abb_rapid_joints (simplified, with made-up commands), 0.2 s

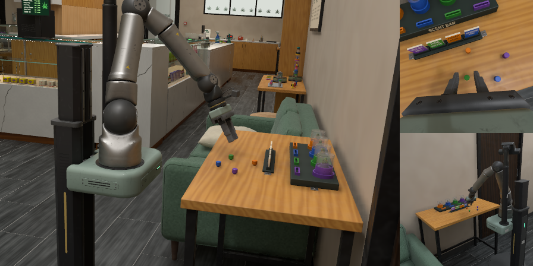R joints 73 -19 108 135 -15 19 -115, 395 205 86, 49 -10 -86, -20 -98 0, 35. Torso joints 440. Base. Camera 588 -1315 488, -20 95 -25, 97 22 6
MoveAbsJ [72.8,-19.3,108.4,135.3,-14.8,19.3,-115.4], v10, fine, tool0;
g_MoveTo 35.0;
Set_torso [439.9];
Set_base [0.0,0.0,0.0];

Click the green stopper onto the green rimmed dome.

MoveAbsJ [73.7,-19.7,109.4,135.4,-14.4,18.9,-115.5], v20, fine, tool0;
